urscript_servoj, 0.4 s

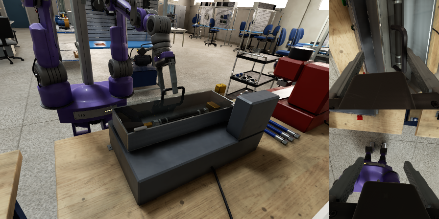R joints -17 7 37 -2 85 17, 341 -81 458, 0 0 -100, 0 -100 0, 80. L joints 5 -9 97 3 58 84, 463 208 187, 45 1 -89, 89 -1 45, 80. Torso joints 317. Camera 961 -123 448, -73 47 -50, 50 86 8
servoj([-0.2925, 0.1237, 0.6373, -0.0266, 1.4793, 0.2930]) # right
rq_move(0) # right
servoj([0.0831, -0.1572, 1.6866, 0.0452, 1.0102, 1.4713]) # left
rq_move(0) # left
set_torso([0.317])

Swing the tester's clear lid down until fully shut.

servoj([-0.2918, 0.1285, 0.6317, -0.0267, 1.4785, 0.2922]) # right
servoj([0.0805, -0.1376, 1.6474, 0.0443, 1.0281, 1.4767]) # left
